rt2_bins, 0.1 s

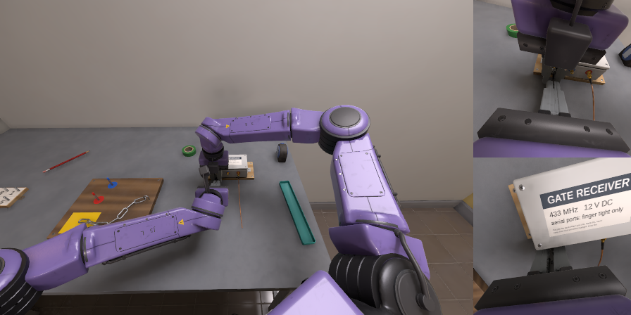R 538 -209 889, 0 0 -100, -52 -85 0, 13. L 504 -192 899, 73 -44 -52, -52 -85 0, 1. Base. Head -31 42. Camera 122 -44 1393, 64 -39 -67, -52 -85 0

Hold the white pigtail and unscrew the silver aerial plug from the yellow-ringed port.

0 128 128 130 128 128 128 220 128 128 128 128 128 128 252 128 128 128 128 128
